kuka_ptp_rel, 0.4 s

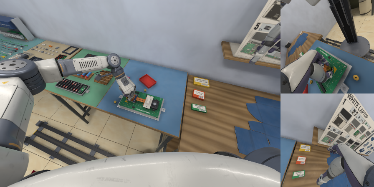R joints 133 83 -98 121 -107 114 -102, 410 -450 366, 0 0 -100, 62 -79 0, 96, tips 15 -12 123, 21 106 124, 4 106 125, -13 107 122, -28 104 102. L joints 85 24 -103 82 126 -73 -94, 475 41 59, 1 -1 -100, 78 63 0, 11, tips 15 -29 124, 15 -65 126, 7 -44 74, -10 -41 66, -21 -39 60. Torso joints 692. Base. Head -5 54. Camera 123 -7 574, 59 -5 -81, -9 -100 0

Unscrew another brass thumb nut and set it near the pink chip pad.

R: PTP_REL {A1 0.02, A2 -0.06, A3 0.02, A4 -0.01, A5 0.04, A6 0.05, A7 0.03}
L: PTP_REL {A1 1.47, A2 -13.66, A3 -3.07, A4 -8.50, A5 -9.23, A6 -23.15, A7 -38.40}
